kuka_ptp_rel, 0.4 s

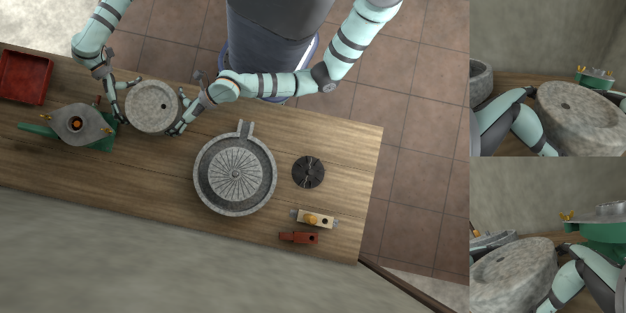R joints 32 33 -1 70 116 -79 18, 561 -232 33, -19 83 -53, 97 23 0, 81, tips 12 -32 89, 18 110 90, 3 111 91. L joints 40 8 -46 87 9 -48 116, 535 -125 36, 19 -82 -53, -97 -23 0, 81, tips 13 31 89, 18 -110 90, 3 -111 91. Torso joints 213. Base. Camera 630 138 1076, -6 -2 -100, -47 88 1

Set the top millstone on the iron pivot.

R: PTP_REL {A1 -0.88, A2 -1.37, A3 -0.97, A4 2.05, A5 -2.15, A6 2.03, A7 0.61}
L: PTP_REL {A1 1.27, A2 -3.19, A3 0.07, A4 -4.60, A5 -2.20, A6 1.61, A7 0.11}
SET_base({forward 0.2, left 0.1, turn_left 0.05})
